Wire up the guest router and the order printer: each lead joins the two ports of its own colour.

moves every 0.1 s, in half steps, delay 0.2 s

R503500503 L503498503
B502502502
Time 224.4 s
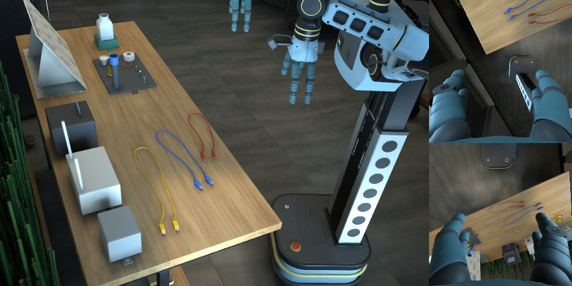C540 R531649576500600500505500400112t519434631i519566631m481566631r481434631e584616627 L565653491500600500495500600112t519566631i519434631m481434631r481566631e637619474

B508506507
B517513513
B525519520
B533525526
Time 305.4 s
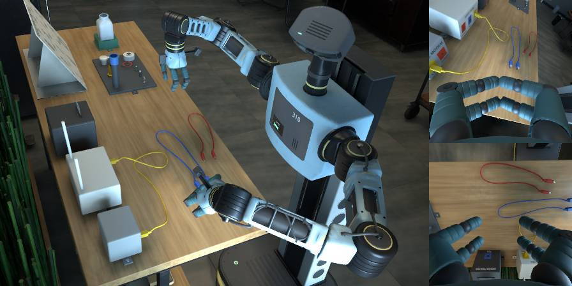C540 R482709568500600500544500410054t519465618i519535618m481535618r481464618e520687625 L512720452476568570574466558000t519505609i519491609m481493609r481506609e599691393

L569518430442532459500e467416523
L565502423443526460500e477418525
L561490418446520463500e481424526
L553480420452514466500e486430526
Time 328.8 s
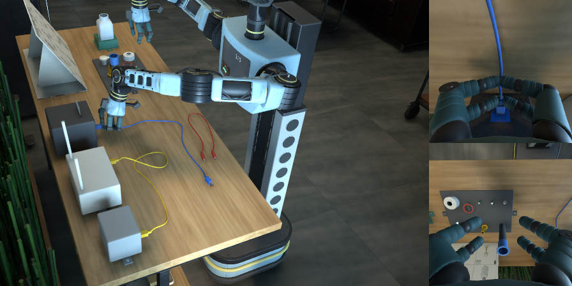C540 R443709646500600500544500410054t519465618i519535618m481535618r481464618e480687703 L423755558469594486544501410000t519505609i519493609m481490610r481511610e502683525

hold
hold
hold
hold
hold
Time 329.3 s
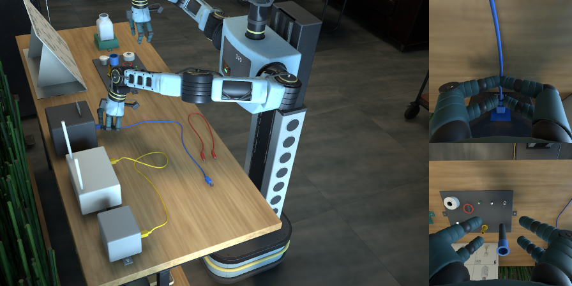C540 R443709646500600500544500410054t519465618i519535618m481535618r481464618e480687703 L422755558468594485544501410000t519505609i519493609m481490610r481511610e502684526

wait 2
L488504490
L488502490
hold
L488500490
Lr500484488
hold
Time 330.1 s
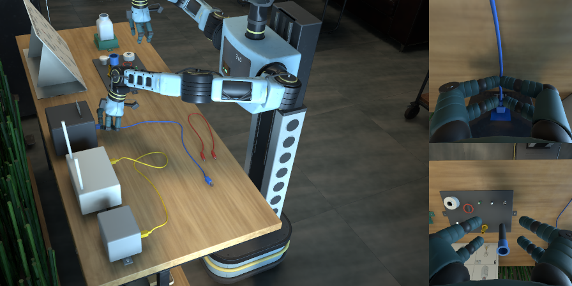C540 R443709646500600500544500410054t519465618i519535618m481535618r481464618e480687703 L422755558468594485544501410000t519505609i519493609m481490610r481511610e501684526

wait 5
L496500496t500494494i500511491m500513490r500486490
L501500499t500503498i500501496m500503495r500496495
L504500499t500514500i500488499m500491499r500508498
L504494499t500515500i500483500m500486499r500513499
L504472499t500516501i500482501m500484501r500514501
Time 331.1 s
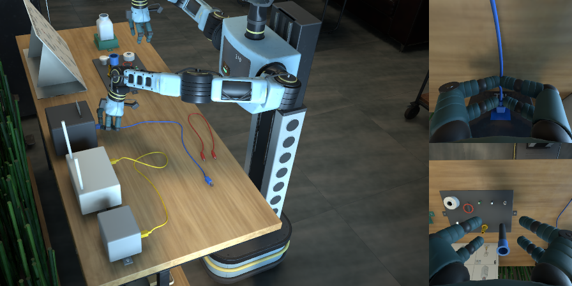C540 R443709646500600500544500410054t519465618i519535618m481535618r481464618e480687703 L422754558468594485544501410000t519506609i519493609m481490610r481511610e502684526

L510446499500498497500t500509501i500490501m500490501
L526428489500488497500t500504500i500496500m500496500r500504500e509456489
L545424477500474494500r500501500
L562440464500464492500i500501500m500501500r500499500
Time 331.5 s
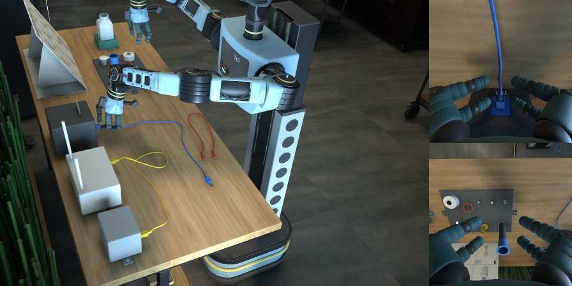C540 R442709646500600500544500410054t519465618i519535618m481535618r481464618e480687703 L422751558469594485544501410030t519523609i519476609m481476609r481523609e502682525

L574460456500456489500
L581478452500454486500
L578486451500454486500
L558492465502466490500
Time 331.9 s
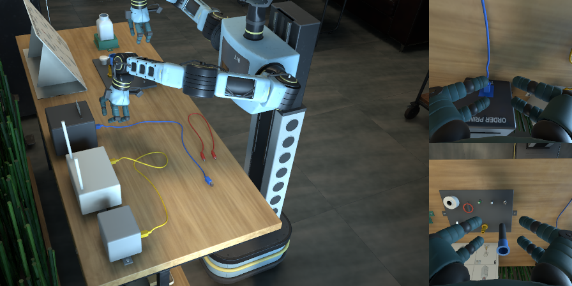C540 R442709646500600500544500410054t519465618i519535618m481535618r481464618e480687703 L431741553475595481559499419031t519524609i519476609m481476609r481524609e505674519

L533496480500480494500e507488490
hold
hold
hold
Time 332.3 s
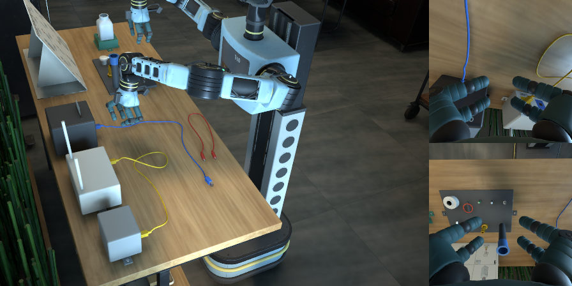C540 R442709646500600500544500410054t519465618i519535618m481535618r481464618e480687703 L440739547485596478574496433031t519524609i519477609m481476609r481523609e508670513

hold
hold
L529496484500484497500t500495500i500505500m500505500r500495500
L553494469500470492500
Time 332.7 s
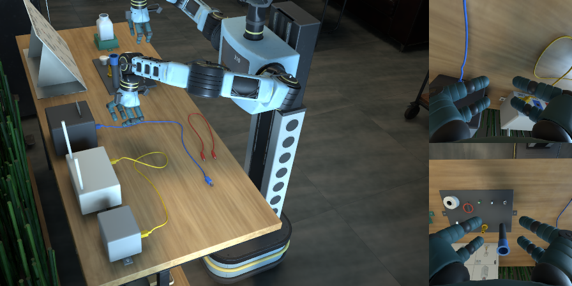C540 R442709646500600500544500410054t519465618i519535618m481535618r481464618e480687703 L441739547486596477575495434031t519524609i519477609m481476609r481523609e508670514

L572492457500458489500t500495500i500505500m500505500r500495500
L579490450502454487500t500495500i500505500m500505500r500495500
L581490449502450487500t500495500i500505500m500505500r500495500
L582490450502450487500t500495500i500505500m500505500r500495500e534482457
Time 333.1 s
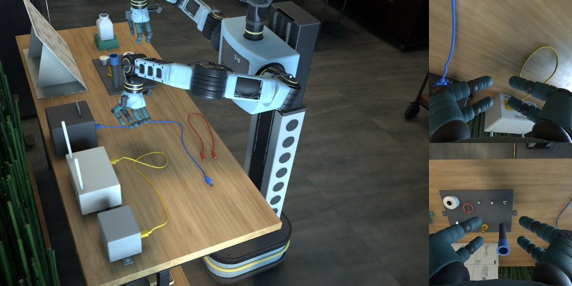C540 R442709646500600500544500410054t519465618i519535618m481535618r481464618e480687703 L449739542494597476584492446021t519519609i519482609m481481609r481519609e511668510

L582490450500450486500t500495500i500505500m500505500r500495500
L582490450500450486500t500495500i500505500m500505500r500495500
L584490449500450486500t500495500i500505500m500505500r500495500
L582490447500450486500t500495500i500505500m500505500r500495500
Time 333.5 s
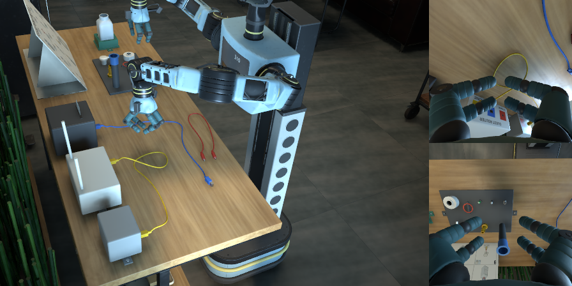C540 R442709646500600500544500410054t519465618i519535618m481535618r481464618e480687703 L462737534507597477595487471009t519512609i519487609m481487609r481513609e517665502

L584490449500450486500t500495500i500505500m500505500r500495500
L584490449500450486500t500495500i500505500m500505500r500495500e552490456
L584490449500452486500t500499499i500502499m500502499r500498499
L584492449500452486500t500497497i500505496m500505496r500495496
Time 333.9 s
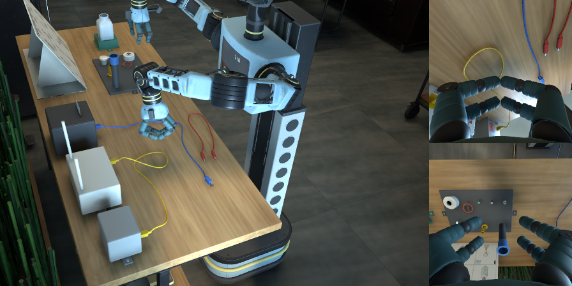C540 R442709646500600500544500410054t519465618i519535618m481535618r481464618e480687703 L476736526520596481598480499000t519507609i519492609m481492609r481508609e524664494

L581490449500450486500t500498499i500503498m500503498r500497498
L582492447500450486500
L582490447500450486500
L582492450500452486500t500498499
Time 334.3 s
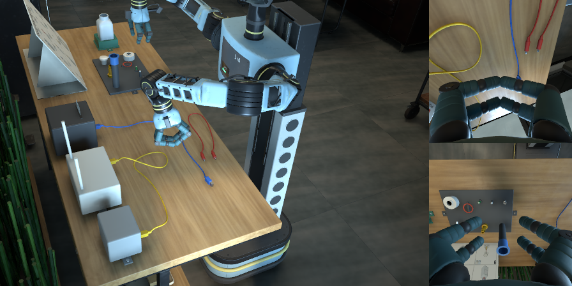C540 R442709646500600500544500410054t519465618i519535618m481535618r481464618e481687703 L489734517531594489593473525000t519506609i519493609m481494608r481506608e534663486

L576492453500456489500t500499499m500502499
L568492458500460489500e566508474
L556494466500468492500r500498499
L542496474500476492500i500502498
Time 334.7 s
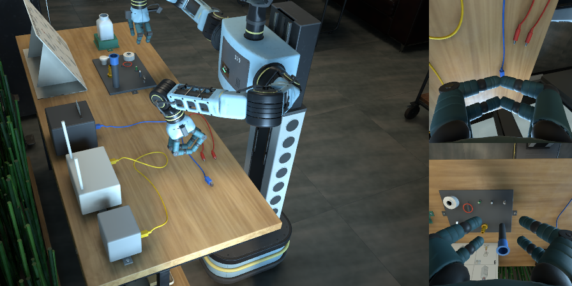C540 R442709646500600500544500410054t519465618i519535618m481535618r481464618e481687703 L502733510539592498581467548000t519506609i519493609m481494609r481506609e547665479

L526498487500486494500
L513498493
hold
Lt500499499
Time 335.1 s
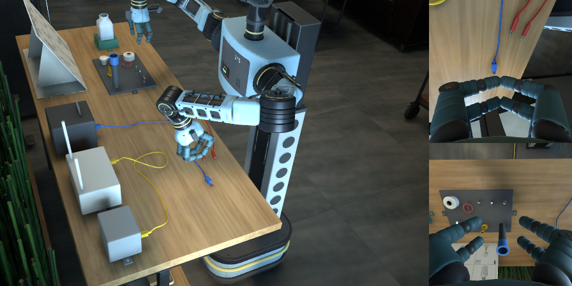C540 R442709646500600500544500410054t519465618i519535618m481535618r481464618e480687703 L508732506542591504573463558000t519506609i519493609m481494609r481506609e555666476

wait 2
Lm500507502r500493502
Lr500507506
Lm500507502r500511507
Lm500508502r500512507
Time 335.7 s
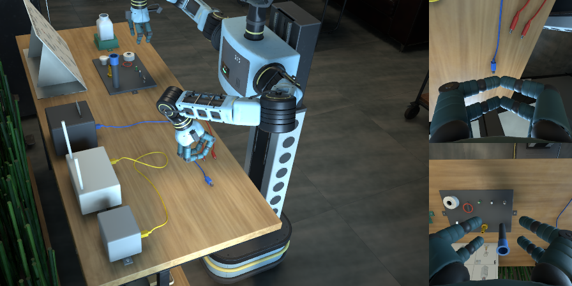C540 R442709646500600500544500410054t519465618i519535618m481535618r481464618e480687703 L508732506543590504572463558000t519506609i519493609m481494611r481506611e555667476

Lt500498499i500503498m500508501r500509506
Lm500508501r500506505
Lm500508501r500506505
Lm500505502r500506504
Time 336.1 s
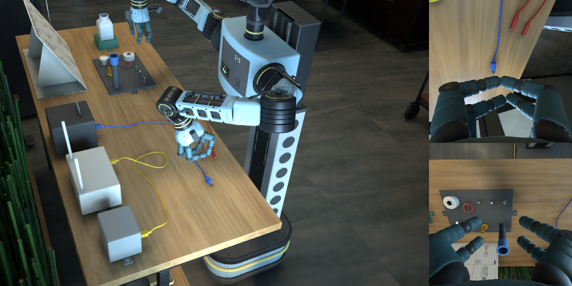C540 R442709646500600500544500410054t519465618i519535618m481535618r481464618e480687703 L508732506543590504572463558000t519506609i519493609m481502614r481518619e555667476

Lm500502503r500506504
Lm500499505r500506504
Lm500498505r500506504
Lr500506503
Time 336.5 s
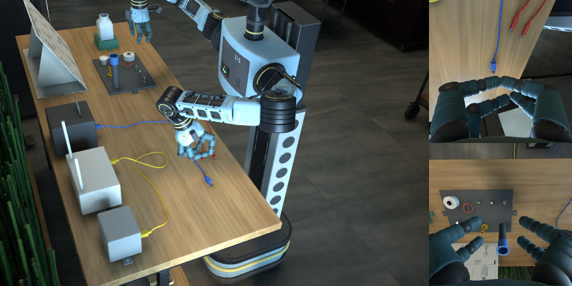C540 R442709646500600500544500410054t519465618i519535618m481535618r481464618e480687703 L508732506543590504572463558000t519506609i519493609m481508616r481525624e555667476

Lr500506503
Lr500506503
L503510500r500506503
L503528500499498501500r500506503
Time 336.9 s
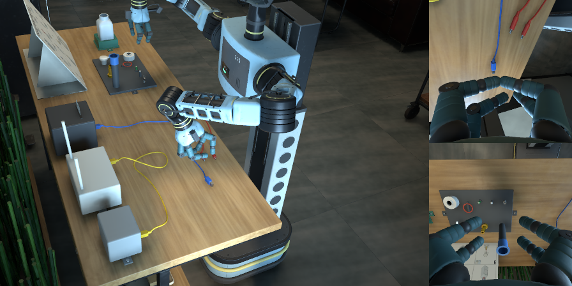C540 R442709646500600500544500410054t519465618i519535618m481535618r481464618e480687703 L508732506543590504572463558000t519506609i519493609m481506620r481531628e555667476

L503552500
L501572501
L501586501r500501500e480542491
L501590501e480548491
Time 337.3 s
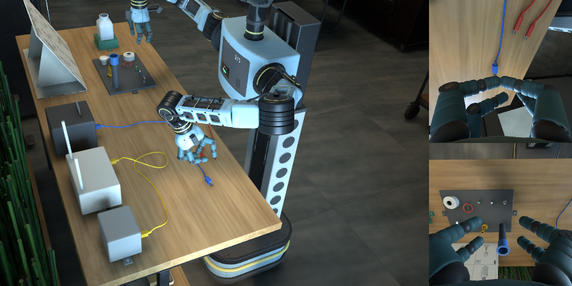C540 R442709646500600500544500410054t519465618i519535618m481535618r481464618e480687703 L508738506543590504572463559000t519506609i519493609m481506620r481538631e554668476

L503586500e483554491
L503574500e487548493
L503558500499500501500
L501542499
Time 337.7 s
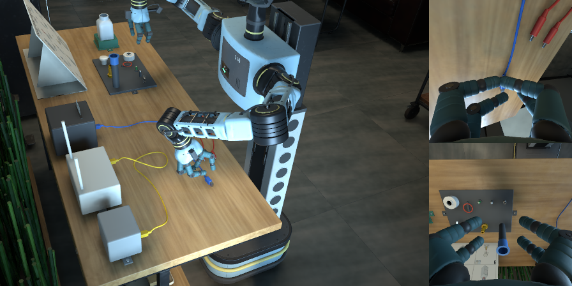C540 R442709646500600500544500410054t519465618i519535618m481535618r481464618e480687703 L508752506543590504572463559000t519506609i519493609m481506620r481538631e551675475

L501528499
hold
hold
Li500503499
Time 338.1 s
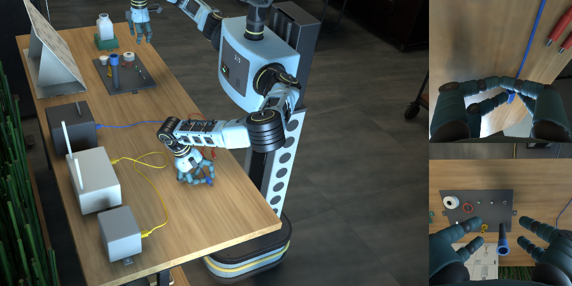C540 R442709646500600500544500410054t519465618i519535618m481535618r481464618e480687703 L508759506543590503572464560000t519506609i519493609m481506620r481538631e549680474

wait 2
Lr500484500
hold
Lr500481498
Lr500480495
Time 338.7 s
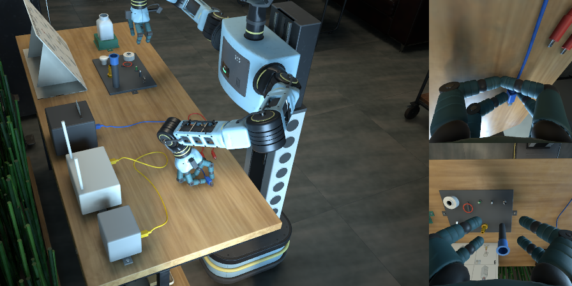C540 R442709646500600500544500410054t519465618i519535618m481535618r481464618e480687703 L508759505542591504572464560000t519506609i519494608m481506620r481533631e549680474

Lm500501499r500480495
Lm500503498r500480494
Lm500505497r500480494
Lm500507496r500480494
Lm500509494
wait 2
